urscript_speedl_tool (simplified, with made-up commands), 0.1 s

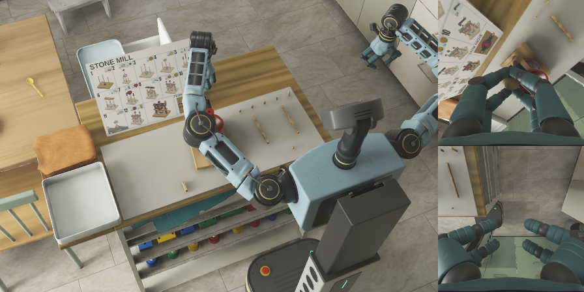R 571 1351 1244, 0 100 0, 92 0 38, 34, tips 19 -25 109, 19 25 110, -19 25 109, -19 -26 110. L -51 1402 1183, 0 100 0, 86 0 -52, 0, tips 20 3 129, 19 -7 131, -19 -4 130, -19 6 131. Base. Camera 1649, 0 83 55, 100 -1 0

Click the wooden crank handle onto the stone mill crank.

right: speedl(in_tool([0.000, 0.000, 0.000, 0.00, 0.00, 0.00]), a=5)
right: rq_move(177)
right: set_thumb([0.000, 0.000, 0.000])
right: set_index([0.000, 0.000, 0.000])
right: set_middle([0.000, 0.000, 0.000])
right: set_ring([0.000, 0.000, 0.000])
left: speedl(in_tool([0.000, -0.001, 0.023, 0.00, 0.00, 0.00]), a=5)
left: rq_move(255)
left: set_thumb([0.000, 0.000, 0.000])
left: set_index([0.000, 0.000, 0.000])
left: set_middle([0.000, 0.000, 0.000])
left: set_ring([0.000, 0.000, 0.000])
set_base([0.000, 0.000, 0.00])
